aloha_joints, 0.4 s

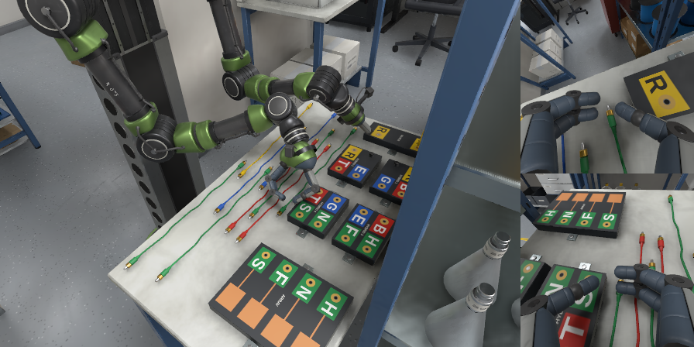R joints -37 10 98 127 77 -1, 550 -102 52, 21 -74 -64, -96 -27 0, 19, tips 0 -19 129, 12 17 130, -12 18 131. L joints -7 5 108 154 80 -38, 539 317 40, -3 73 -68, 89 -29 -35, 19, tips 0 18 129, 12 -17 130, -12 -18 131. Torso joints 626. Base. Camera 878 -567 689, -48 55 -69, 79 61 -7
[-0.116, 0.092, 1.884, 2.687, 1.397, -0.656, 0.15, 0.000, 0.018, 0.129, 0.012, -0.017, 0.130, -0.012, -0.018, 0.131, -0.644, 0.179, 1.705, 2.209, 1.348, -0.015, 0.15, 0.000, -0.019, 0.129, 0.012, 0.017, 0.130, -0.012, 0.018, 0.131, 0.626, 0.000, 0.000, 0.000]

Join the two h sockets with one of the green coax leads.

[-0.158, 0.089, 1.884, 2.675, 1.405, -0.636, 0.15, 0.000, 0.018, 0.129, 0.012, -0.017, 0.130, -0.012, -0.018, 0.131, -0.568, 0.196, 1.774, 2.521, 1.474, -0.318, 0.16, 0.000, -0.018, 0.129, 0.012, 0.017, 0.129, -0.012, 0.018, 0.131, 0.626, 0.000, 0.000, 0.000]
